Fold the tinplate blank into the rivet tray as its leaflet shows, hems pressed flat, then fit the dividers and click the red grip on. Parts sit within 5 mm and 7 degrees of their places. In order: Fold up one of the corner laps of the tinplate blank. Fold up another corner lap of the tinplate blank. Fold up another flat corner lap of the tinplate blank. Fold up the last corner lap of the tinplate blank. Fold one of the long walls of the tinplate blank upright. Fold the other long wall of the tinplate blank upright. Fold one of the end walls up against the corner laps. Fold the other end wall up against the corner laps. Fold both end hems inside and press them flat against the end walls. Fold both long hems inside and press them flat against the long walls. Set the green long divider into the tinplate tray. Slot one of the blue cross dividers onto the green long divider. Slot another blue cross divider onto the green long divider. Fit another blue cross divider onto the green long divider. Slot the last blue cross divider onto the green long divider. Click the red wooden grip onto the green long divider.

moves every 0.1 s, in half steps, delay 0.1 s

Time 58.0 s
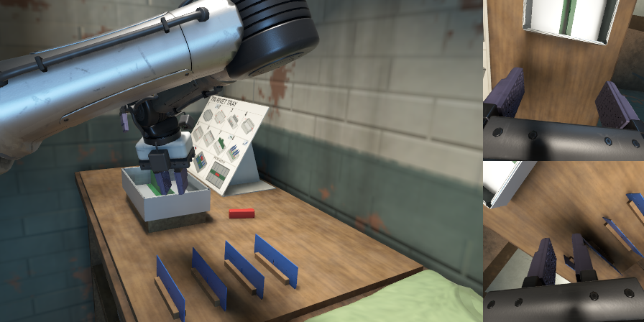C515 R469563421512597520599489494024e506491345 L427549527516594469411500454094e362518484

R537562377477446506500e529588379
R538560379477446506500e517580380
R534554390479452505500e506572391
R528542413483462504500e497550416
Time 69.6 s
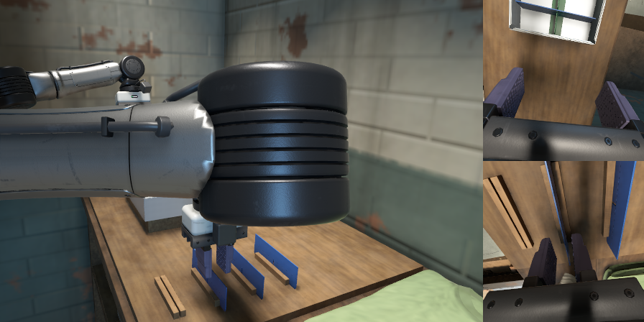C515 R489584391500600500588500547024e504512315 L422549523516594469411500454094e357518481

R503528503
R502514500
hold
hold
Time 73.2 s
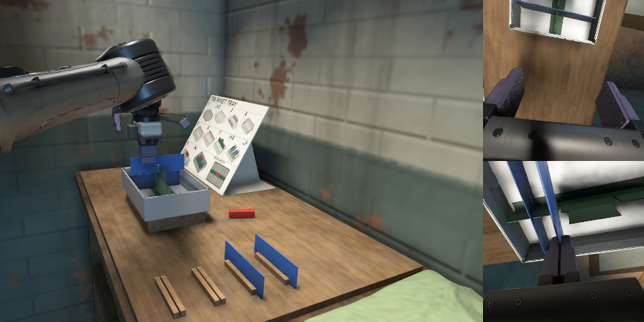C515 R438563490499600500547500412001e455504411 L422549523516594469411500454094e357518481

R500504502
R501514504501500498500
R500524502
R500532500
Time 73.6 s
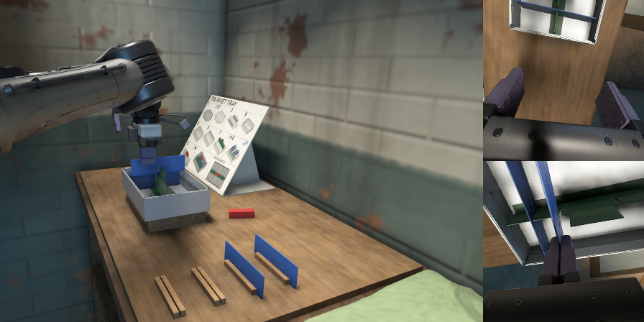C515 R439565490501600500546500411001e455504411 L422549523516594469411500454094e357518481

R500534498
R500540500e497518505
R500542500e496518507
R500540500
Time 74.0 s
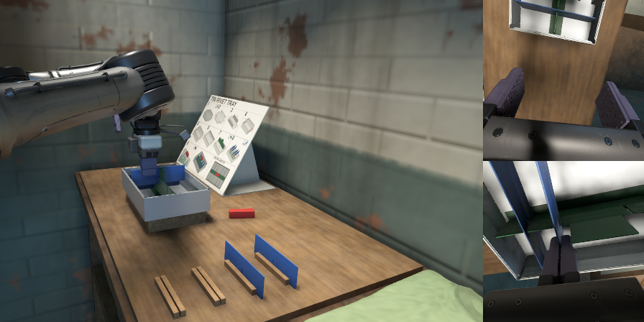C515 R439574490501600500546500411001e454509412 L422549523516594469411500454094e357518481

R500532500
R500518500
hold
hold
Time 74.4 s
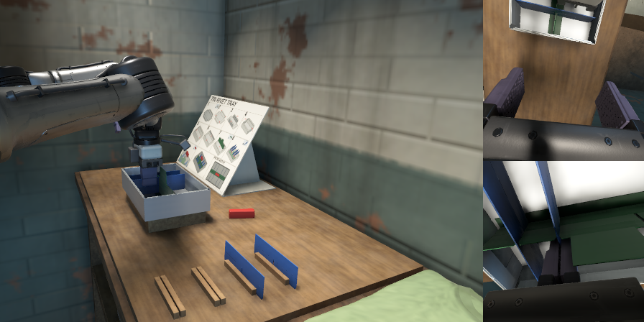C515 R439578490501600500546500411001e454511412 L422549523516594469411500454094e357518481

R500500500500500500517
hold
hold
hold
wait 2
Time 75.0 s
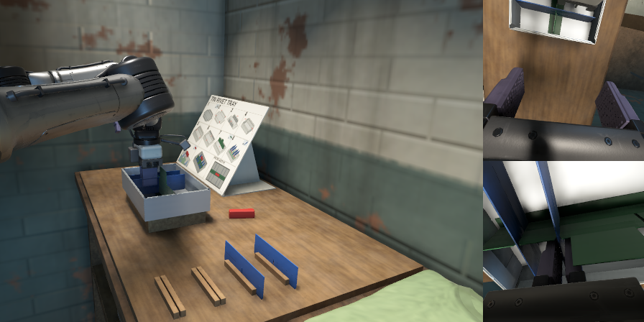C515 R439578490501600500546500411017e454511412 L422549523516594469411500454094e357518481

R500496500500500500506
R500472500
R501444498
R511424487500508500500
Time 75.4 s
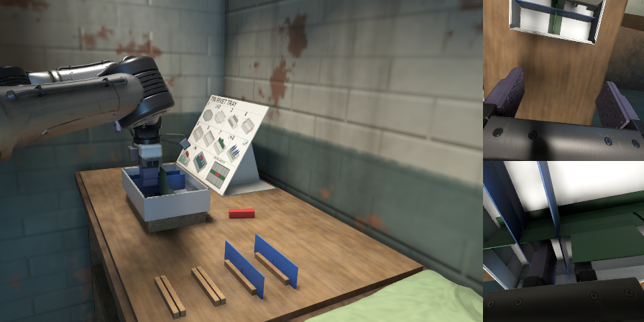C515 R439575490501600500546500411024e455508412 L422549523516594469411500454094e357518481

R525426469500518500500
R550450438500536500500
R569480413499550502500
R580498399499556502500
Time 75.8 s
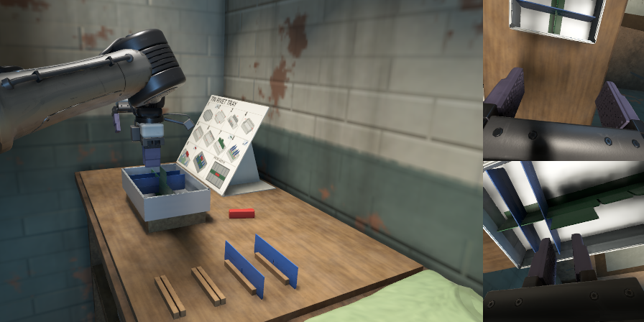C515 R443563484501600501534500406024e462499405 L422548524516594469411500454094e357518481

R579502398500558500500e579456412
R579502398500560500500
R579502398498560500500
R581504397498560500500
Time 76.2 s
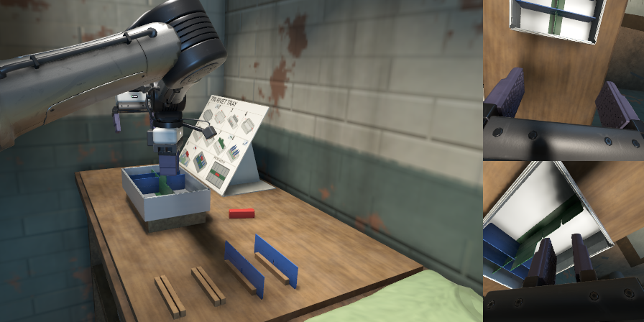C515 R461562460501600501488501401024e482489382 L422549523516594469411500454094e357518481

R579510398498558500500e561494400
R577520398500558500500e561512398
R576528399500556500500e561532396
R576532400500556500500e552536396
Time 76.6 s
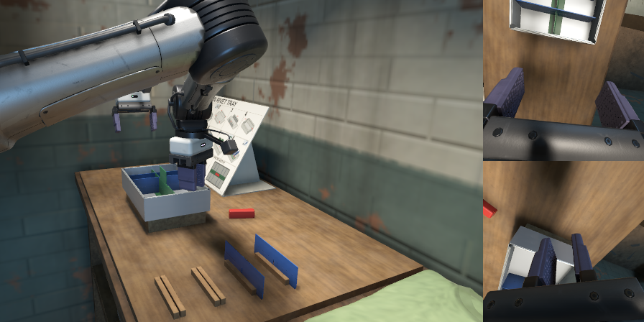C515 R477565439501600500449501414024e494491361 L422549523516594469411500454094e357518481

R577536402498556500500e544536396
R575536405498556500500e538546396
R570538408500552500500
R551546432500538500500e521550427
